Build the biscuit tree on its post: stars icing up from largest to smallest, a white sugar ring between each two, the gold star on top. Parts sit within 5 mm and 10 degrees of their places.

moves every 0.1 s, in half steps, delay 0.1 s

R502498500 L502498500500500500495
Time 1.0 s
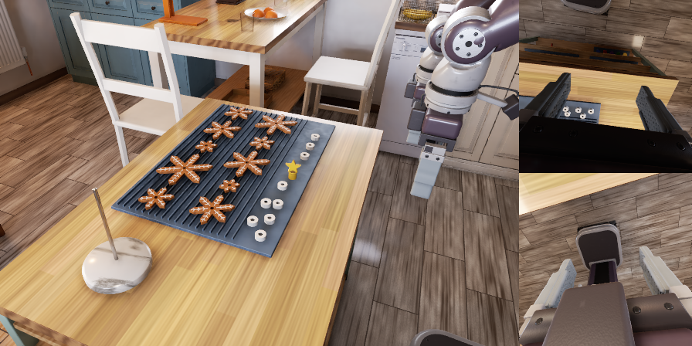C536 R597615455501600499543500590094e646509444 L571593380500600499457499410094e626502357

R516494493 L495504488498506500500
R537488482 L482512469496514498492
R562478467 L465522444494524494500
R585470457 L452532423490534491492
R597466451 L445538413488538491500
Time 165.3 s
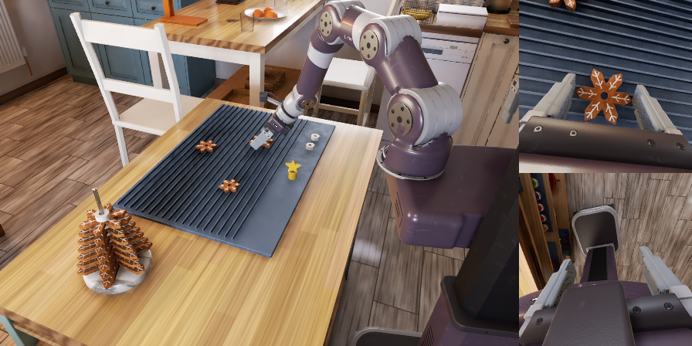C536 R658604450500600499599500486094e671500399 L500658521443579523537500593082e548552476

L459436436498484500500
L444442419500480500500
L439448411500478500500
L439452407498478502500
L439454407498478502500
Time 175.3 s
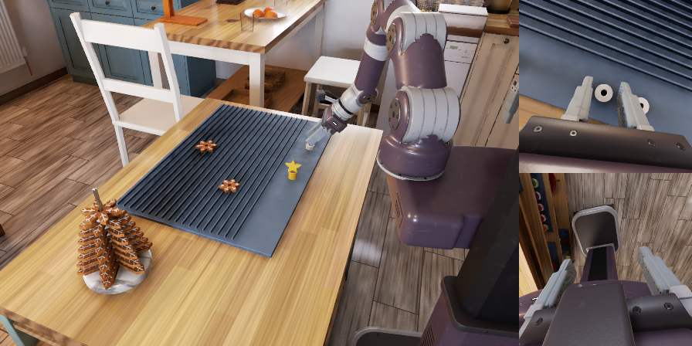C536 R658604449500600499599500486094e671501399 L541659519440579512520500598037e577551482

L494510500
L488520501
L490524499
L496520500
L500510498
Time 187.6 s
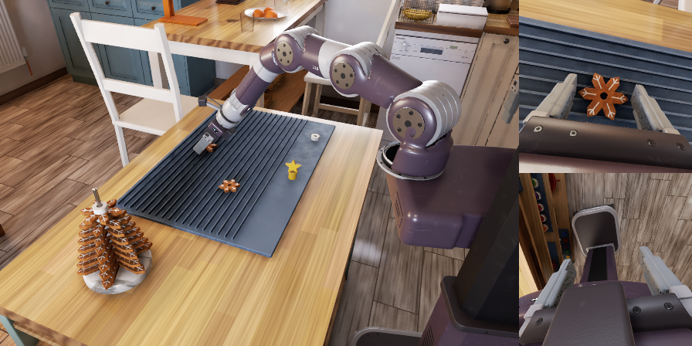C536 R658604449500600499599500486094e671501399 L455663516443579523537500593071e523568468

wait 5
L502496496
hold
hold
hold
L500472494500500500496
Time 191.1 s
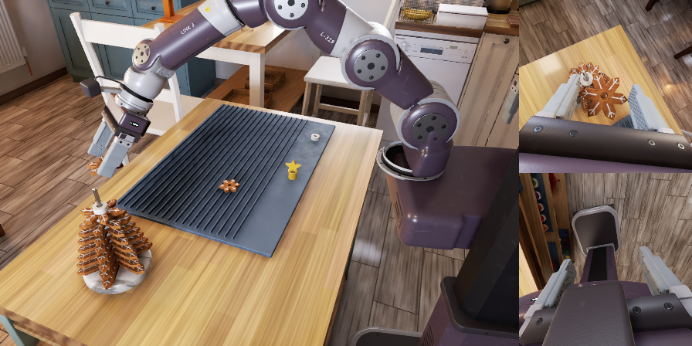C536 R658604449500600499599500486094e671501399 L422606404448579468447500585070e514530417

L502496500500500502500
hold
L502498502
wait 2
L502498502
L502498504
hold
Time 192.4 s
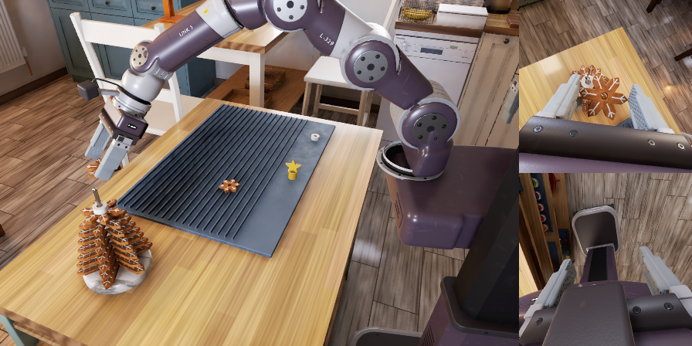C536 R658604449500600499599500486094e671501399 L421606402448579468447500585070e514530416

L496504468
L496506470
L495506474
L497506478
L499506486
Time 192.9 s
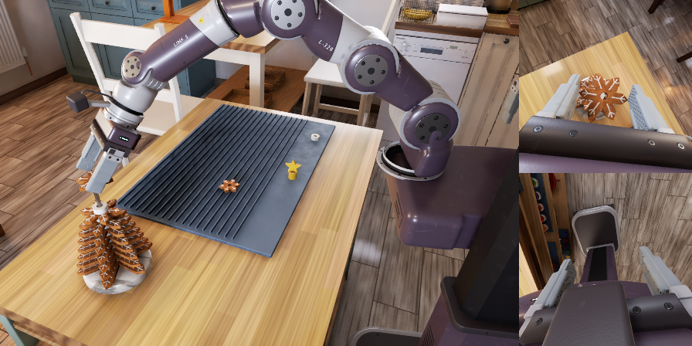C536 R658604449500600499599500486094e671501399 L419608394448579468447500585070e512532413

L502510494
L502516498
L502524500
L502532500
L502534500
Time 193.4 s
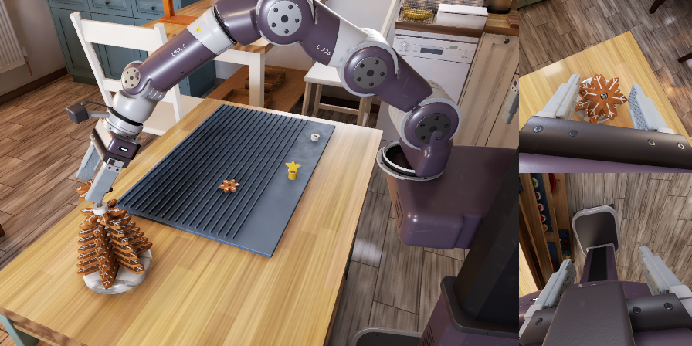C536 R658604449500600499599500486094e671501399 L419614394448579468447500585070e510535412

L502532500
L502524500
L502518500
L502510500
L502504500500500500511
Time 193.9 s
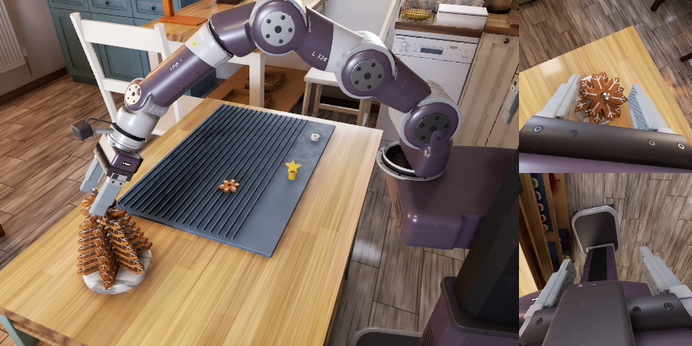C536 R658604449500600499599500486094e671501399 L419621393448579468447500585070e508538412

hold
hold
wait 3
L519482511
L539466524
L564462544500502502500
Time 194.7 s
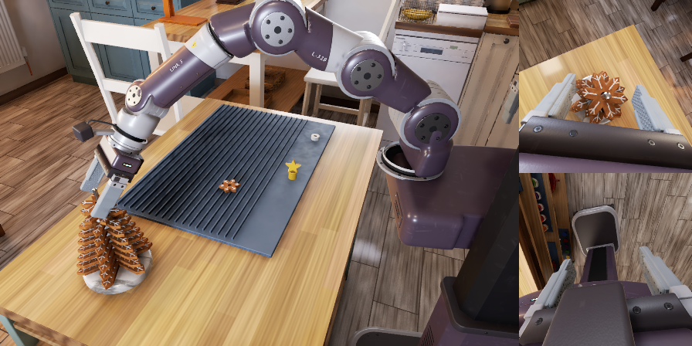C536 R658604449500600499599500486094e671501399 L421619395448579468447500585081e511534413

L583474561500506500495
L588494573498510500500
L586512579500516502495
L582524583500520502500
Re500502500 L582526583500520500496e534478534
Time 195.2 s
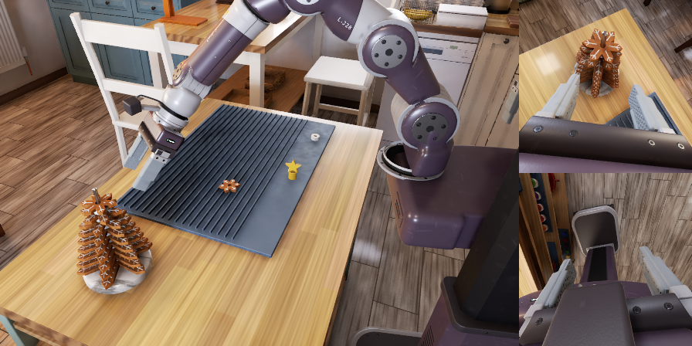C536 R658604449500600499599500486094e671501399 L441616411443578472455499589071e524522421

L584526583500520500500e532482536
L583524585500520502495
L583526585500520502500
L583524585502520500496
L583526585502522500500
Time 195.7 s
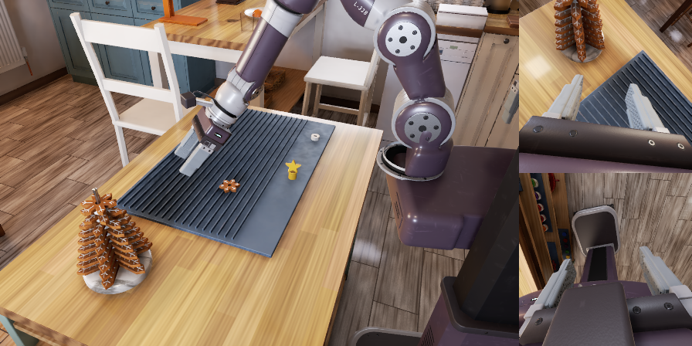C536 R658604449500600499599500486094e671501398 L462623433438576482472499596058e533520431

L581526585500522502496
L581526585500520502500
L583524585500520500495
L583524585502522500500
L584524583502522502496
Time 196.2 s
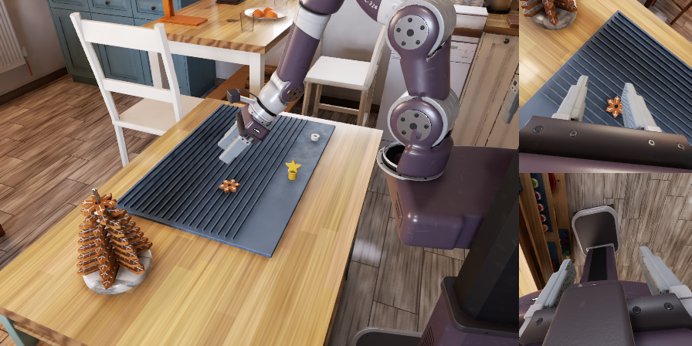C536 R658604449500600499599500486094e671501398 L483629454435575494490499599049e543522442

L584524583502522502500
L585524585500522502495
L585526585500522500500
L583526585500520500497
L583524585502520502500
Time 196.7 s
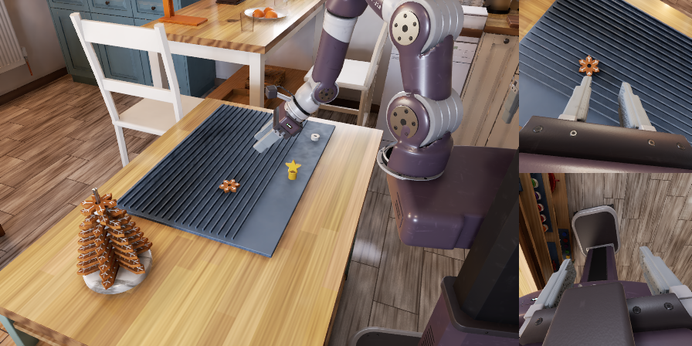C536 R658604449500600499599500486094e671501398 L504636476433574506508499600037e555527456

L585524585502522502500
L586524583502522500500
L584524583500522500500
L584524583500522502500
L585524585502522502500
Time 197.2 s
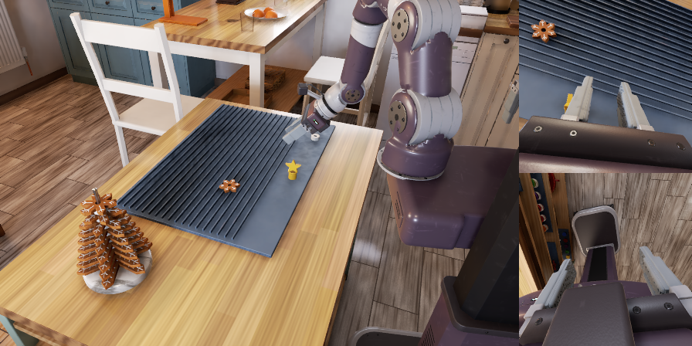C536 R658604449500600499599500486094e671501398 L525642497434573518526499597037e569535468

L586524583502522500500
L586522583500522500500
L586522583500522502500
L579524584502522502500
L554534583502518500500
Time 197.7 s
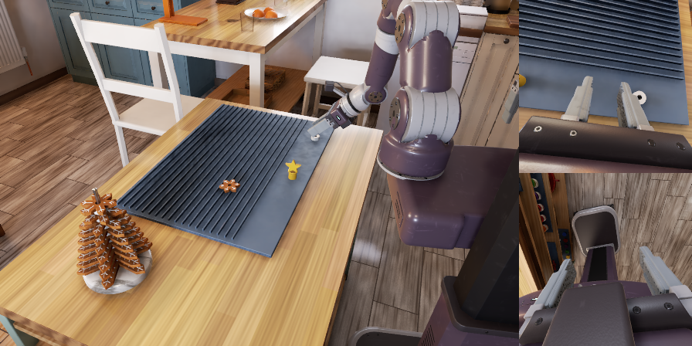C536 R658604449500600499599500486094e671501398 L547649519437571530543501590037e583544476

L524540577502516500500
L491540560
L472532539
L477518517
hold
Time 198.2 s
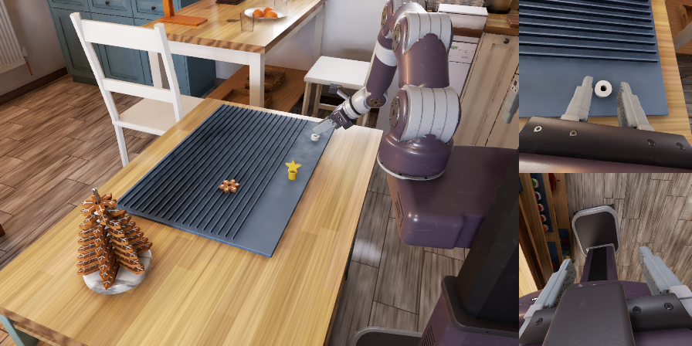C536 R658604449500600499599500486094e671501398 L548658534439571536551500586037e582555482

L500496500500502500500
hold
hold
hold
hold
L500498496
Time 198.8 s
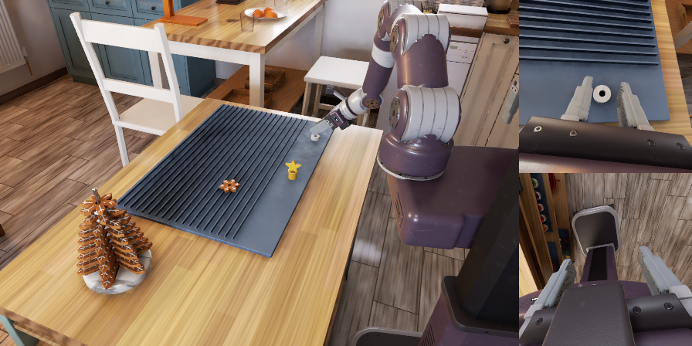C536 R658604449500600499599500486094e671501398 L547658535440571536552500586037e582555482

L498498496
hold
hold
hold
L494512500
L488524501500498500500
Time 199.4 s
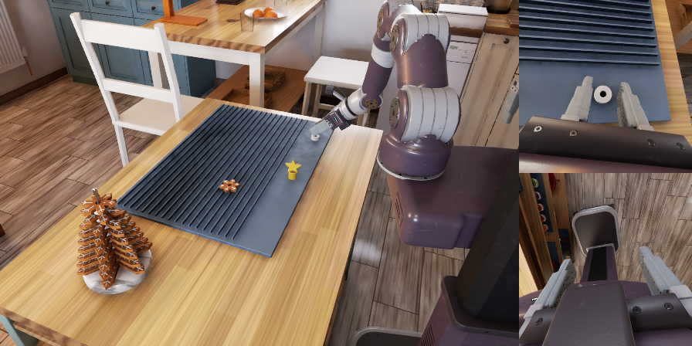C536 R658604449500600499599500486094e671501398 L547658534440571536552500586037e581556483

L490528501
L494520500
L498510498
hold
L502498498
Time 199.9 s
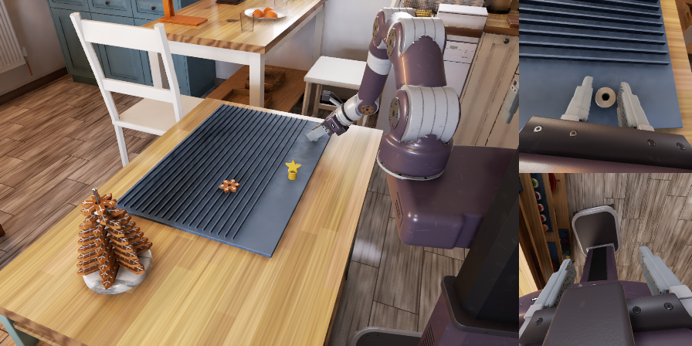C536 R658604449500600499599500486094e671501398 L545664535439571535551500586037e580560484

L502498498502500500488
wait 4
L500498498500500500497
hold
hold
L498472496500500500496
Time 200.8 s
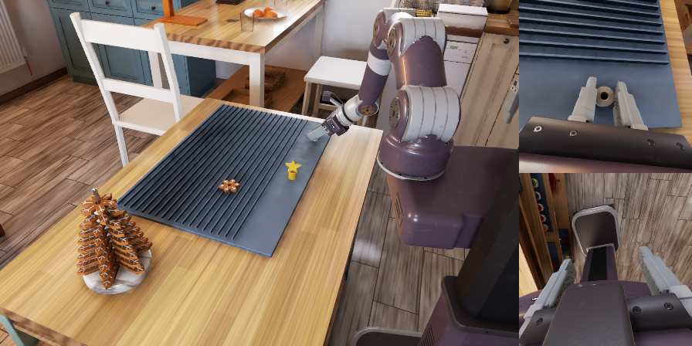C536 R658604449500600499599500486094e671501398 L545664535439571536551500586027e580561484

L493448490500498500500
L472438464500492500500
L449442439500486502500
Re500502500 L432450424500482502500e461442476
L425458416498480500500
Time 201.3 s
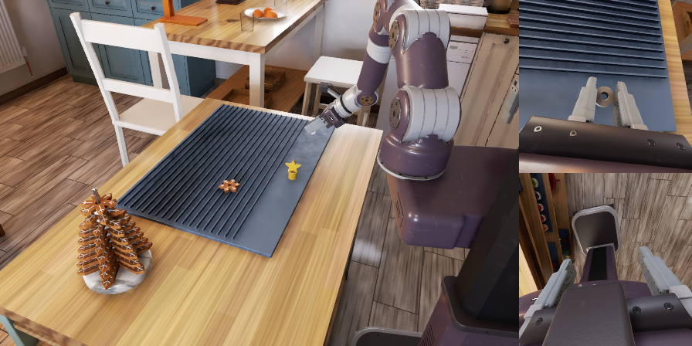C536 R658604449500600499599500486094e671502398 L538652527437571533546499589027e575546478

L423462414498478500500
Re498494506 L425462412500478502500
L425462412500478502500
L425462412500478502500
L425462412498478500500
